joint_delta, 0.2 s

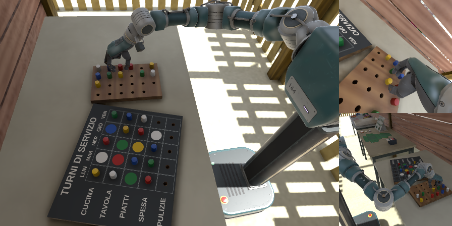R joints 43 59 -38 89 54 -64 23, 615 -361 76, 0 0 -100, 100 -4 0, 34, tips 15 22 124, 24 71 126, 7 71 125, -10 40 66, -21 39 59. Torso joints 658. Base. Camera 574 315 715, -16 -55 -82, -98 18 7

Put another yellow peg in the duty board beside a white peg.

R496500500496497507498499t500500500i500500500m500500500r500500500l500500500
